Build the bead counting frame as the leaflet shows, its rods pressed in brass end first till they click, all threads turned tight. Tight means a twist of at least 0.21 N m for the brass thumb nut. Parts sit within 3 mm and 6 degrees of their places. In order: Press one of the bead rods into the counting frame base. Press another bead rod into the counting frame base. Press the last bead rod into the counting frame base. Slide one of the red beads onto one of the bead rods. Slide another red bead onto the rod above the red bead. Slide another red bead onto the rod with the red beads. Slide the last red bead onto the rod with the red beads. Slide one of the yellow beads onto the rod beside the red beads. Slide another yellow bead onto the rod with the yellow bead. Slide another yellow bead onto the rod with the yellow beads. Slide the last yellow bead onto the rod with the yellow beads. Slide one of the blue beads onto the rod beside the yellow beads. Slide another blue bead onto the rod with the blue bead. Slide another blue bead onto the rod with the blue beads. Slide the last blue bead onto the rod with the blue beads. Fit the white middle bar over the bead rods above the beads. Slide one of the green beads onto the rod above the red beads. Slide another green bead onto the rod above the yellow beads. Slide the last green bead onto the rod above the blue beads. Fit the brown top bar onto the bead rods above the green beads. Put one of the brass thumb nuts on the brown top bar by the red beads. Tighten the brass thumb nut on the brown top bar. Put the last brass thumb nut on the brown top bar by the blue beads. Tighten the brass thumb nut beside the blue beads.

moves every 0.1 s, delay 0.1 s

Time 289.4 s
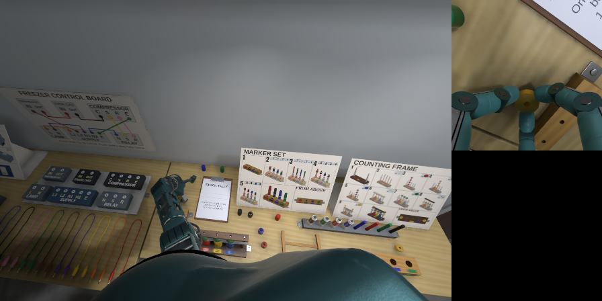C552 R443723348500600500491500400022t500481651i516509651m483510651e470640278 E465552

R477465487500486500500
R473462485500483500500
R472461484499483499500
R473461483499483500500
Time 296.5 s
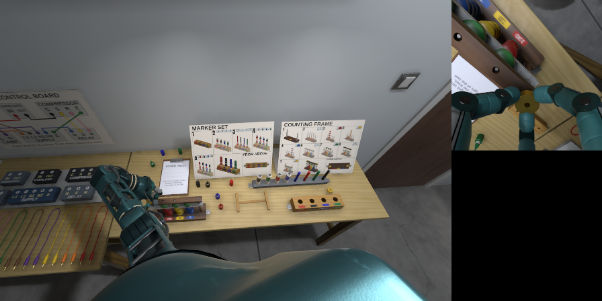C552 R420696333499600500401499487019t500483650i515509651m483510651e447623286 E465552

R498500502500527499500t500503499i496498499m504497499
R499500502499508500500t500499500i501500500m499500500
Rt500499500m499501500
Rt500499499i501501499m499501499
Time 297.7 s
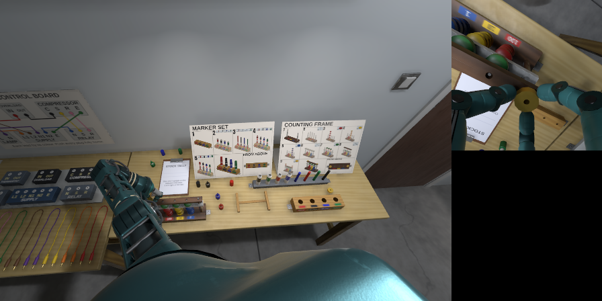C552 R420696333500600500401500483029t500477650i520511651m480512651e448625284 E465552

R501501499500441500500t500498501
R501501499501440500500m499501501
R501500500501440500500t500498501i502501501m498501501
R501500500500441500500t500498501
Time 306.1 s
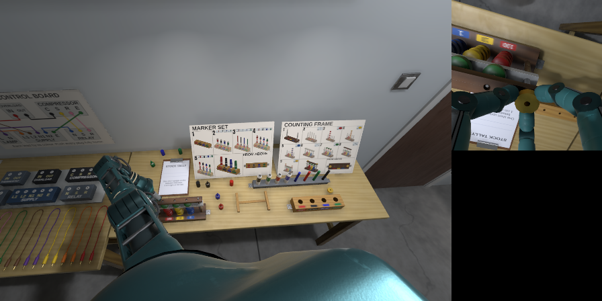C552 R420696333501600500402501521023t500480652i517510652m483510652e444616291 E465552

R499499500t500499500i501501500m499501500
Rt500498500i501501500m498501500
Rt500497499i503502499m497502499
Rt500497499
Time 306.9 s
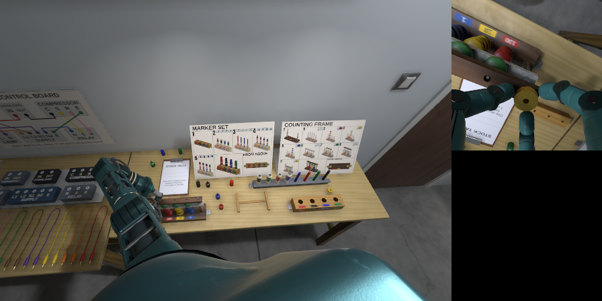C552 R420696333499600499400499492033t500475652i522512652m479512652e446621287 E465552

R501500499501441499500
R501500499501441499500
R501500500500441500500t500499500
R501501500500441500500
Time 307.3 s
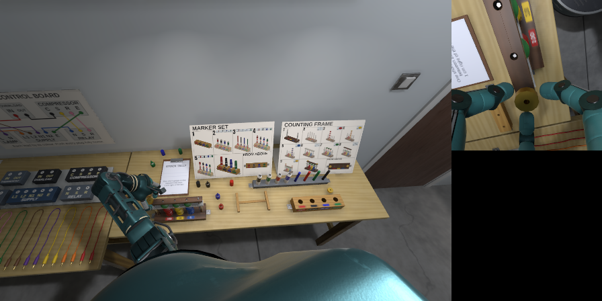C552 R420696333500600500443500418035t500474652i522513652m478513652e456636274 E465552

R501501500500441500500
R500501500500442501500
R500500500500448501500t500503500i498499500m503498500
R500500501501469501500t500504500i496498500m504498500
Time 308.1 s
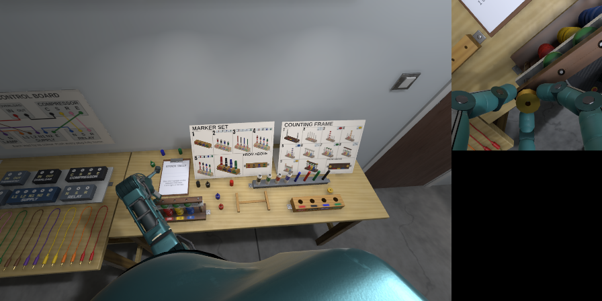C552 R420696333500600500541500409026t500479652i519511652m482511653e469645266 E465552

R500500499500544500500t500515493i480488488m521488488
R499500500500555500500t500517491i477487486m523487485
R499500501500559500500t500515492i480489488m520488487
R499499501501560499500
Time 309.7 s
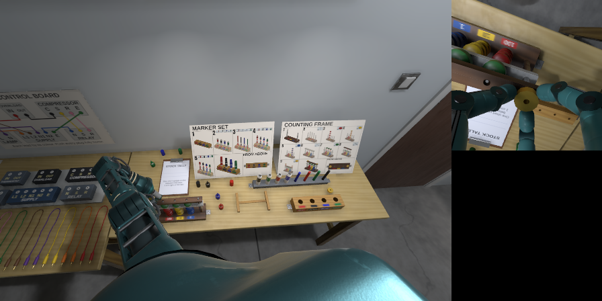C552 R420696333500600500400500503027t500477651i519511652m482510652e445618289 E465552

R500500499500443500500
R501501499500441500500i502501500m497502500
R501500499500440500500t500499501
R501500499500440500500t500498501i502501501m497502501
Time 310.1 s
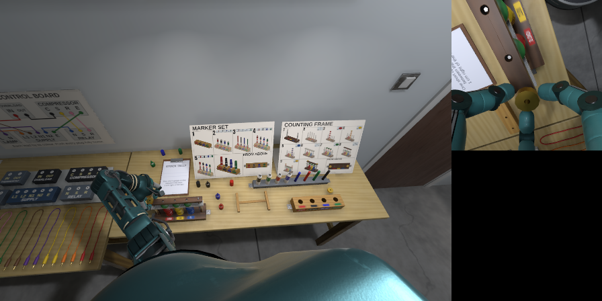C552 R420696333500600499432499426031t500476651i521512652m480512652e454634276 E465552

R501501500501441500500i502501501
R501501500501442501500
R500500500500443501500m499501500
R500500500500456501500t500505500i496498500m504497500
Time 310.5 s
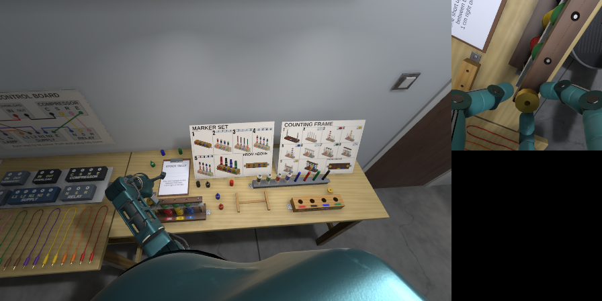C552 R420696333501600500514500401035t500474652i523513652m478513653e465643267 E465552

R500500500500478501500
Rt500505500i495497500
Rt500503499i496498498m504498498
R500501500500513500500t500510496i486492493m514492493
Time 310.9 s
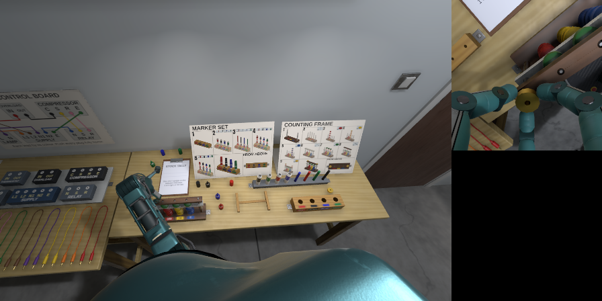C552 R420696333500600500542500409026t500480652i519511652m481511652e469645266 E465552

R500501500500534500500t500517492i478487487m523487487
R500500500500549500500t500512495i484491492m517490491
R500500500500556500500t500512494i484491491
R499499500500559500500t500513494i483490491m518490490
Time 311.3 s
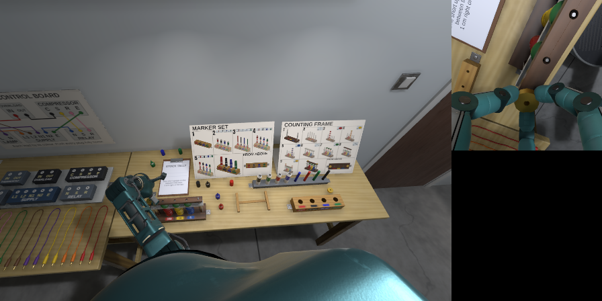C552 R420696333499600500490499400021t500481651i516509651m483510651e466643267 E465552

R499499500500560499500t500514493i482489490m519489489
R499499500500560499500
R499499500500559500500i483490490m518489490
R499499501500559500500m517490490
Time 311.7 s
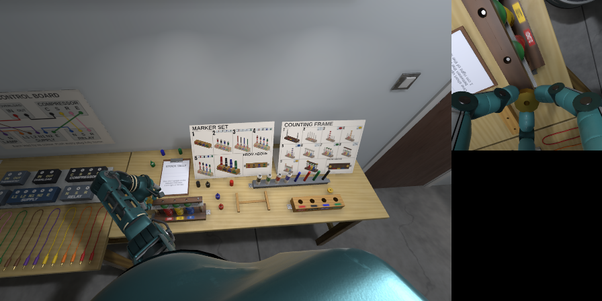C552 R420696332500600500411500455021t500481651i516509651m484509651e451631278 E465552

R499499501499558500500
R500499500499550500500t500509496i489493494m511493494
R500499500500529500500t500502499i497498499m503498499
Rt500499500i501500500m499500500
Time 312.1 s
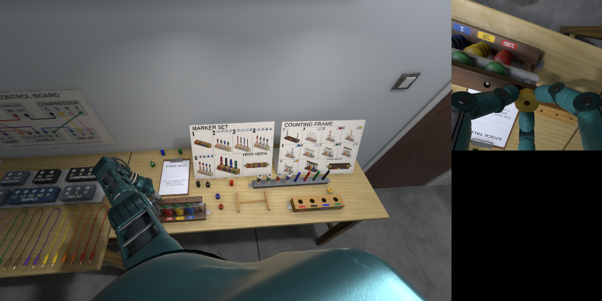C552 R420696332501600500402501521022t500481652i517510651m483510652e445617290 E465552

Rt500499500i501501500m499501500
Rt500498500i501501500m499501500
Rt500498500i502501500m498501500
Rt500497500i503502500m497502500
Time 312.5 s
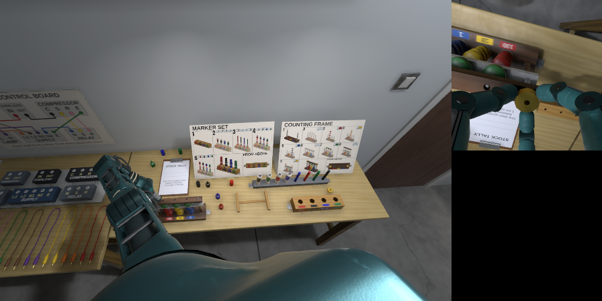C552 R420696333500600500402500522026t500479652i519511652m481511652e445616291 E465552

hold
R500500500500485501500t500497500
R499500500500463501500i502501500m498501500
R500500499500448500500t500498500
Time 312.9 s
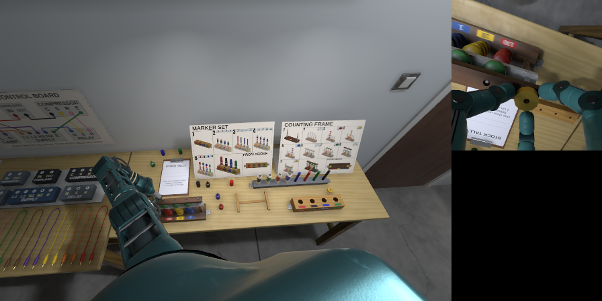C552 R420696333499600500400499505033t500475652i521512652m479512652e446619288 E465552

R500500499500442499500
R501500499500441499500t500499501i501501501
R501500499500440500500
R501501499501440500500
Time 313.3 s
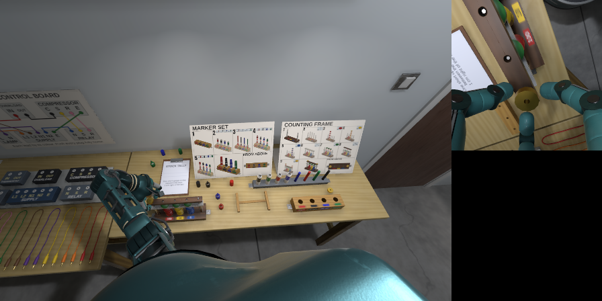C552 R420696333500600499439499420036t500473653i523513653m477513652e457637273 E465552

R501501500501441501500
R500500500500442501500
R500500500500443500500
R500500500501453501500t500506500i495497500m504498501
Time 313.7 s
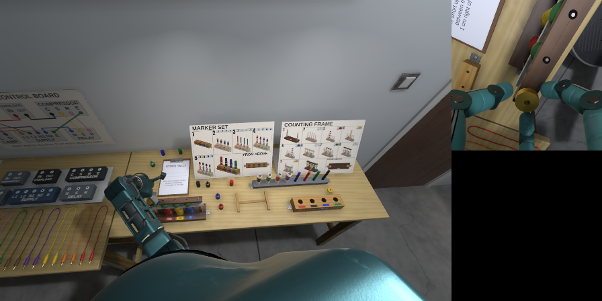C552 R420696333501600499511499401037t500473653i523514653m477513652e465643267 E465552

R500500501500476501500
Rt500506500i495497500m504498500
Rt500503499i496498499m504498499
R500501499500510501500t500509496i489494495m511494495
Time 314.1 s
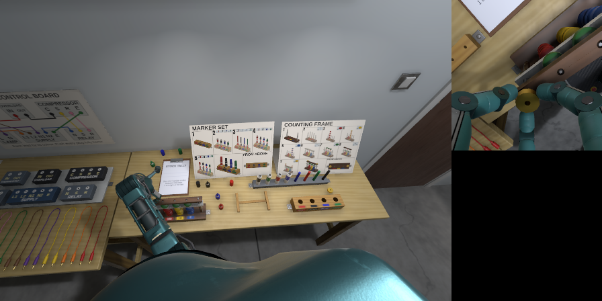C552 R420696333500600500542500409026t500480653i519511653m481511653e469644266 E465552

R500501499500531500500t500509496i489494494m511493494
R500500499500548500500m510494495
R500500499500556500500t500509496i489494495m510494495
R499500499500559500500t500510496i488493495m511493495
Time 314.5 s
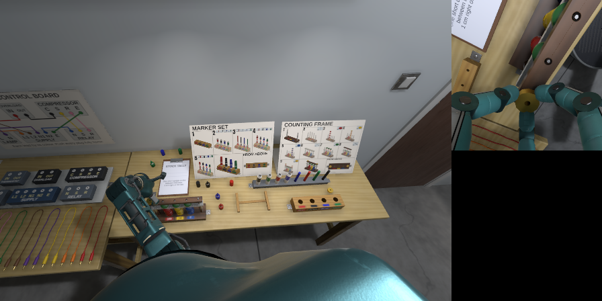C552 R420696333499600500493500400022t500481652i517510652m483510652e466643267 E465552

R499500500500561499500i488493494m512493494
R499500500500561499500
R499499500500560499500t500509496i488493494m510494495
R499499500499559500500i489493495
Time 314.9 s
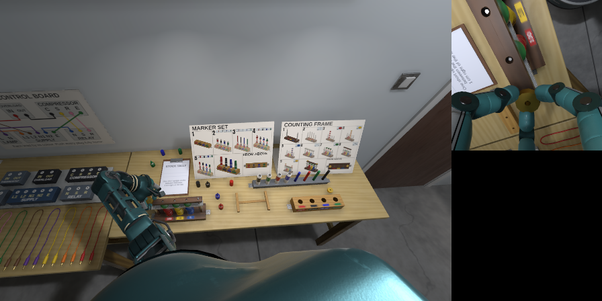C552 R420696333499600500418500443021t500481652i517510652m484510652e454635275 E465552

R498500500499559500500t500508497i490494495m509495496
R499499500499553499500t500506498i493495497m506496497
R499499500500532499500t500502499i498499499m502499499
Rt500499500i501500500m499500500
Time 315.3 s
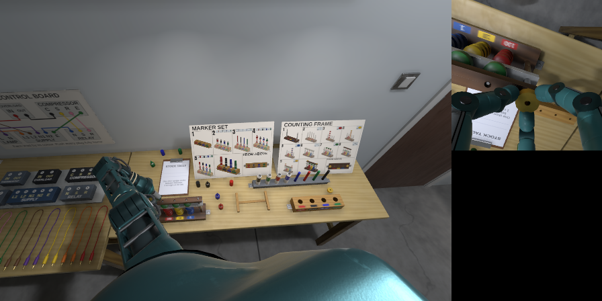C552 R420696333500600501402500520022t500481652i517510652m483510652e444617290 E465552

Ri501501500m499501500
R499499500499495501500t500499500i501501500m498501500
R499500500499476501500t500498500i502501500m498501500
R500501500500456500500t500496499i504502500m496502500
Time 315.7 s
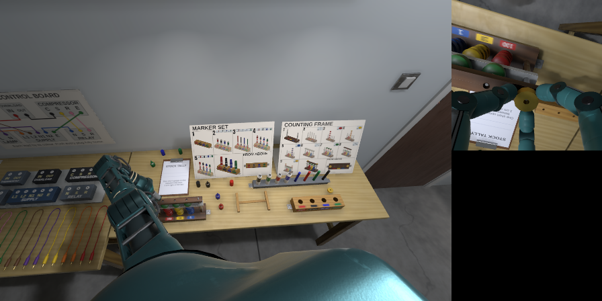C552 R420696333499600500400499507027t500478653i519511652m481511652e446620288 E465552

R500500499500445500500t500495499i504502500m496502500
R500500499500442500500t500496500
R501500499501441500500
R501500499501441500500
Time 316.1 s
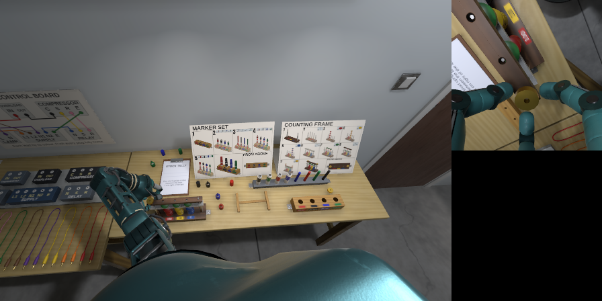C552 R420696333499600499422499438036t500473652i522513652m478513652e452632278 E465552

R501500499500441500500
R501501500500441500500
R501501500501441500500
R501500500501444501500t500501500i499499500
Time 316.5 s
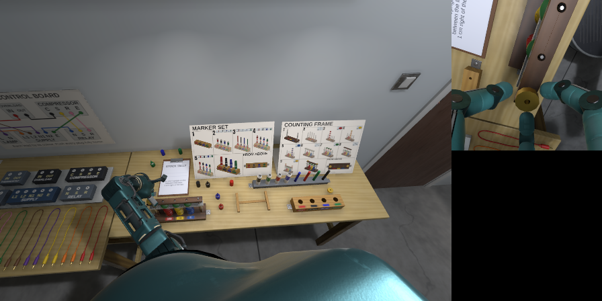C552 R420696333501600499499499400036t500473652i523513652m477513652e463642268 E465552

R500500500501463501500t500505500i496498500m503498500
R500500501500485501500
Rt500505500i496498500
R500501500499502500500t500504500i497498500m503498500
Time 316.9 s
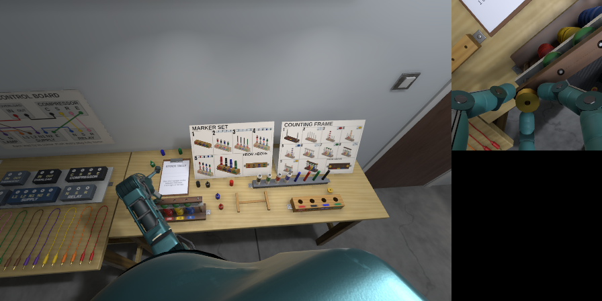C552 R420696333500600500543500410029t500477652i520511652m480512652e469645266 E465552

R500501499500519500500t500502499i497498499
R500500499500539500500t500509496i488493494m512493495
R499500499500552500500t500514493i481489489m518490490
R499500500500558500500t500516492i479488487m520488488
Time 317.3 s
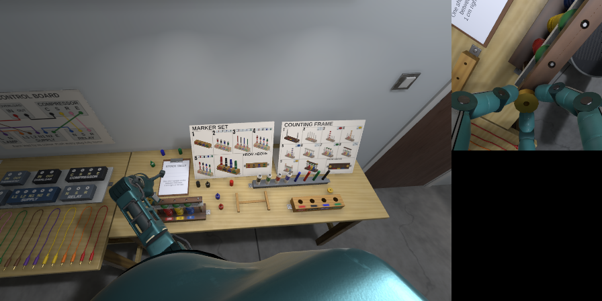C552 R420696332500600499506500400022t500481651i517510652m483510652e467644266 E465552

R498499501500560500500i480489489m519489489
R498499501500561499500t500515493
R498499501500560499500i480488488m519489489
R499499501500560499500
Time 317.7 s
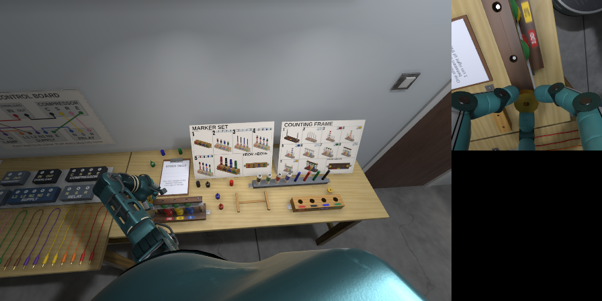C552 R420697333499600500426499432021t500481651i516509651m484509651e456636274 E465552

R499499501500559500500
R499499502500558500500
R500498501499545499500t500508497i490494495m510494495
R500498501499522499500t500501500i500500501m500500501
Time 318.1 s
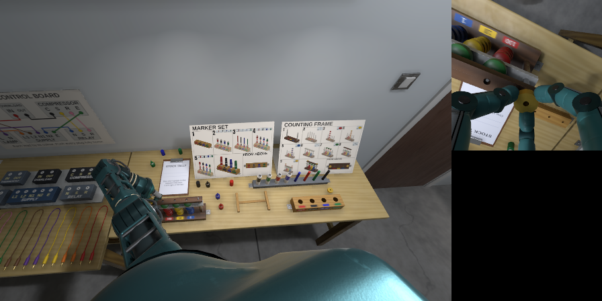C552 R420697333500600501401500510021t500481651i516509651m484509651e447622287 E465552

R500498501499506500500t500499500i501500500m499500500
Rt500499500i501501500m499501500
Rt500499499i501501499m498501499
Rt500498499i502501499m498501499
